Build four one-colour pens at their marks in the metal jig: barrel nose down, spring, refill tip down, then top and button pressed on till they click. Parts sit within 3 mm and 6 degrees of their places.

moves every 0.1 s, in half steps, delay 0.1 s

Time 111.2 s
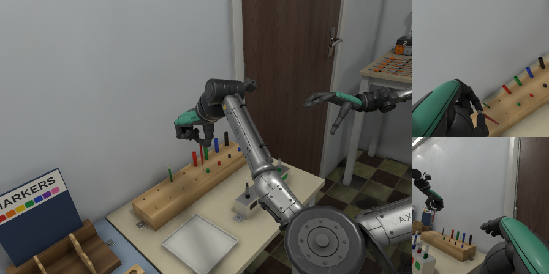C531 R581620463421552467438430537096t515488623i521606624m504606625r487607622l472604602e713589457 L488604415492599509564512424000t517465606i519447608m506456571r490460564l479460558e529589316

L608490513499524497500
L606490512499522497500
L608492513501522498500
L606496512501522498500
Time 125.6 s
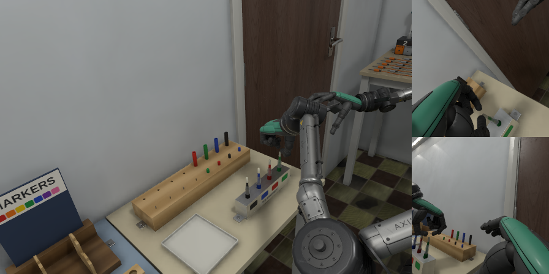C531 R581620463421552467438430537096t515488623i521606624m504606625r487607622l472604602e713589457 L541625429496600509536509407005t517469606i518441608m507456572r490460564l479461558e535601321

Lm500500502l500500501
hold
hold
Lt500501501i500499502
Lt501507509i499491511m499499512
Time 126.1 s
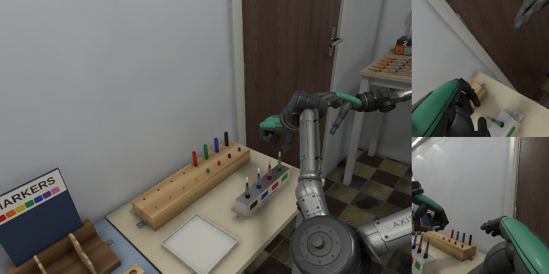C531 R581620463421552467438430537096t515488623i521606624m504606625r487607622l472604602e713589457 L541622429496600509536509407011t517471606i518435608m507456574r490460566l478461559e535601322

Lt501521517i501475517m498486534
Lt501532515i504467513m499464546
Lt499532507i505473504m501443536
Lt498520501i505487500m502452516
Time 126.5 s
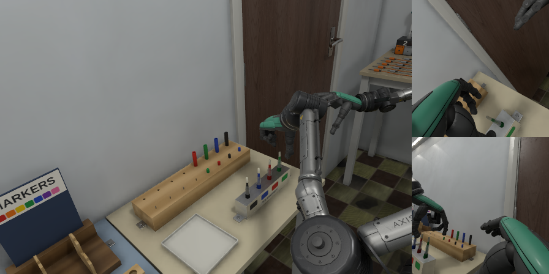C531 R581620463421552467438430537096t515488623i521606624m504606625r487607622l472604602e713589457 L541622429496600509536509407064t518497624i520404626m505433617r490460566l478461559e535601322

Lt497510499i503494499m501471503
Lm500490499
hold
hold
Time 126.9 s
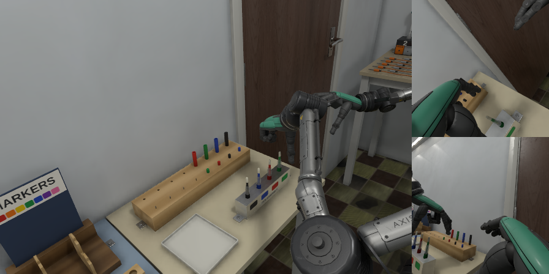C531 R581620463421552467438430537096t515488623i521606624m504606625r487607622l472604602e713589457 L541622429496600509536509407096t515512623i523395624m506394625r490460566l478461559e535601322

L495492507t500495501i500505501m500505500
L489486513500498500500t500489501i500511501m500511500
L486482516t500484501i500512500m500513500
L486484516500498500500t500487500i500511500m500512500
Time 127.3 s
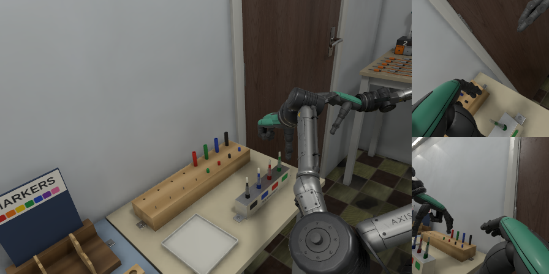C531 R581620463421552467438430537096t515488623i521606624m504606625r487607622l472604602e713589457 L539620431496600509537509408086t515504624i523403626m506402625r490460566l478461559e535600324

L481488523500496500500t500487500i500511500m500512500
L474494531t500487500i500512500m500512500
L470496536500496500500t500486500i500511500m500512500
L470496538500494500500t500488500i500512500m500512500
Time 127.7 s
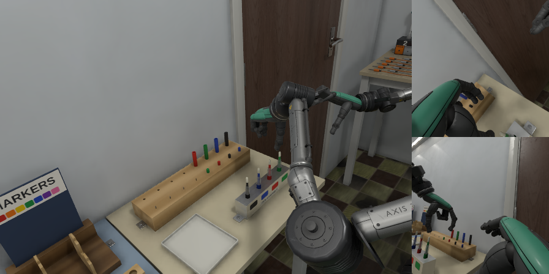C531 R581620463421552467438430537096t515488623i521606624m504606625r487607622l472604602e713589457 L534618437496600508540509409050t515485624i523420625m506419625r490460566l478461559e535599331

L468500536500494500500t500490500i500512500m500512500
L468500536500494500500t500491500i500512500m500512500
L468502537t500501500i500501500m500501500
L468502537500496500500t500495499i500503499m500503499r500500498l501500499
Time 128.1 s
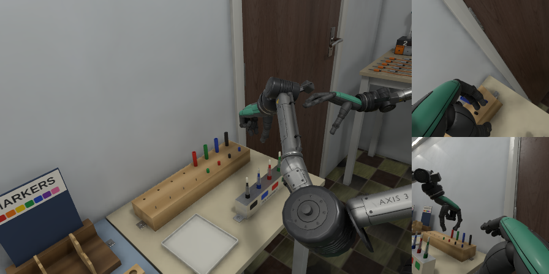C531 R581620463421552467438430537096t515488623i521606624m504606625r487607622l472604602e713589457 L528618444497600507543508410027t515475624i523432626m506432625r490460566l478461559e535598336

L468502537500494500500t500498500i500503500m500503500r500500501l501500501
L470500538500494500500t500496500r500500501
L470502538500494500500t499500500i500499500m500499500l500500501
L468502537t500494499i500502499m500502499r500500498l500500499
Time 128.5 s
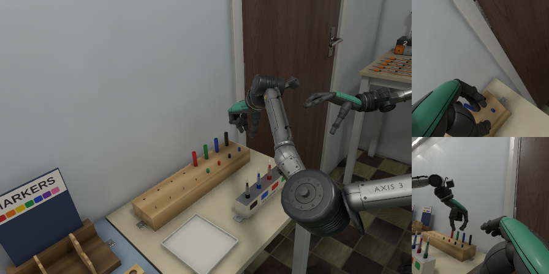C531 R581620463421552467438430537096t515488623i521606624m504606625r487607622l472604602e713589457 L520619453497600506547507412023t515472624i523435625m506434625r490460566l479461560e537595347

L468502537501496503500t499500500i500501500m500501500r499500500l500501500
L468504536500494500500t500496500i500504500m500503500r500500499l500500499e507480534
L470506536500494500500t501496499m500503499r500500497l500500497
L470508536500494500500t500501500i500499500m500500501r500500501l501500500
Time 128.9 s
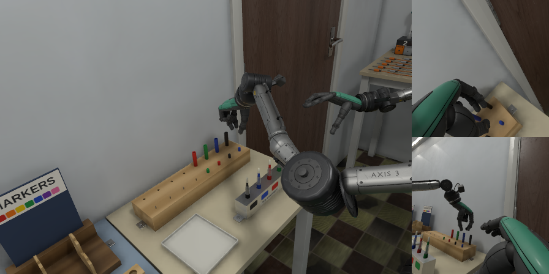C531 R581620463421552467438430537096t515488623i521606624m504606625r487607622l472604602e713589457 L513620461497600506550507414016t515468624i523437625m506437625r490460564l479461558e539591355

L474510533m500499501l500500501
L476512527501496503500r500500502l500500502
L483514519
L489518513500498500500
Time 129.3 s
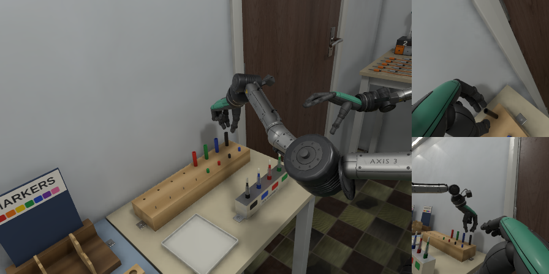C531 R581620463421552467438430537096t515488623i521606624m504606625r487607622l472604602e713589457 L508622467496600506552507415020t515471624i523435625m506436626r490460566l478461559e541589361

L490520509500498500500
L493518508
L496516505
L497514501
